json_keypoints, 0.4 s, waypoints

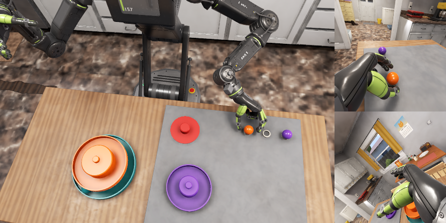R 454 -229 443, 22 98 -5, 96 -21 17, 96, tips 15 -12 123, 21 106 124, 4 106 125, -13 107 122, -28 104 102. L 461 487 38, 70 10 -70, 4 -99 -10, 52, tips 15 -14 124, 24 -81 125, 7 -81 125, -10 -40 67, -21 -39 60. Base. Camera 859 327 939, -42 -16 -89, -19 98 -9
{"right": {"points": [428.2, -345.9, 448.6, 398.3, -217.0, 432.7, 510.0, -240.8, 453.0], "thumb": [14.9, -12.0, 123.1], "index": [21.1, 105.7, 124.2], "middle": [3.9, 106.3, 125.3], "ring": [-12.5, 106.7, 121.6], "little": [-28.2, 104.4, 102.2]}, "left": {"points": [376.2, 476.0, 122.0, 462.0, 451.6, 34.0, 459.3, 523.3, 41.0], "thumb": [15.2, -14.0, 124.3], "index": [23.6, -81.1, 125.4], "middle": [6.7, -81.1, 124.9], "ring": [-10.1, -40.2, 66.6], "little": [-21.4, -39.1, 59.9]}, "base": [0.0, 0.0, 0.000]}

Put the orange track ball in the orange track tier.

{"right": {"points": [428.1, -345.9, 448.7, 398.2, -217.0, 432.8, 510.0, -240.8, 452.9]}, "left": {"points": [376.4, 475.4, 120.5, 462.2, 454.1, 32.9, 459.7, 519.5, 39.3], "thumb": [15.0, -18.8, 124.4], "index": [23.7, -75.5, 125.3], "middle": [6.1, -75.7, 125.6], "ring": [-10.1, -40.2, 65.7], "little": [-21.4, -39.1, 59.5]}, "base": [-0.1, 0.0, 0.000]}
